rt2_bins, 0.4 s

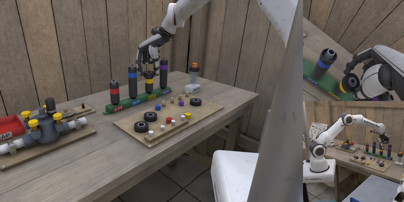R 723 425 919, 0 0 -100, 60 80 0, 11, tips -6 43 177, 48 89 178, 9 63 99, -14 58 88, -31 58 79. Base. Camera -270 280 1218, 90 12 -41, 13 -99 1

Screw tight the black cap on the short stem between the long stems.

0 128 128 128 128 128 128 255 136 126 128 123 128 128 128 128 128 128 128 128 128 128 128 128 128 128
